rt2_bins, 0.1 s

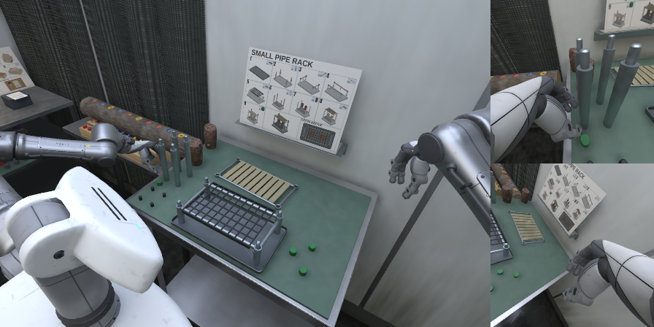R 607 -332 337, -1 0 -100, 88 47 -1, 35, tips 14 25 134, 26 77 136, 6 76 135, -11 43 71. L 570 453 72, 13 -46 -88, -97 -26 0, 35, tips 14 -25 134, 25 -76 135, 7 -77 135, -11 -44 72. Base. Camera -1 -262 745, 69 40 -60, 52 -85 4

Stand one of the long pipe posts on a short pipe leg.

0 128 128 128 128 128 128 169 128 128 128 128 128 128 128 128 128 128 128 128 129 123 126 128 128 128 169 128 128 128 128 128 128 128 128 128 128 128 128 128 128 128
